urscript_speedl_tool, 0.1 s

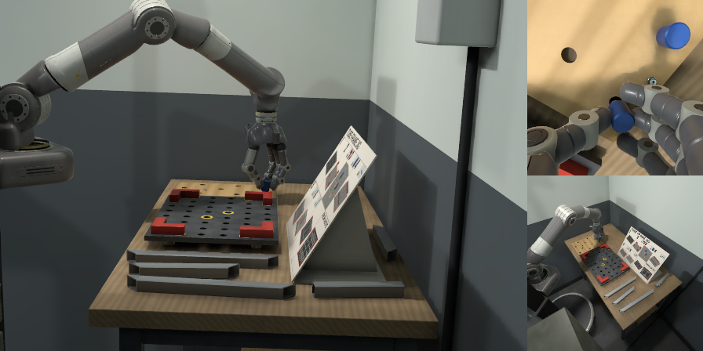R 17 438 2000, 1 100 1, 85 -1 52, 18, tips 0 -15 173, 30 13 175, 0 26 179, -30 13 175. Base. Camera 483, 1 21 98, 100 -4 0

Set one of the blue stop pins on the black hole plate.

speedl(in_tool([-0.040, -0.043, -0.163, 0.00, 0.00, 0.18]), a=5)
rq_move(249)
set_thumb([0.000, 0.000, 0.000])
set_index([0.000, 0.000, 0.000])
set_middle([0.000, 0.000, 0.000])
set_ring([0.000, 0.000, 0.000])
set_base([0.000, 0.000, 0.00])
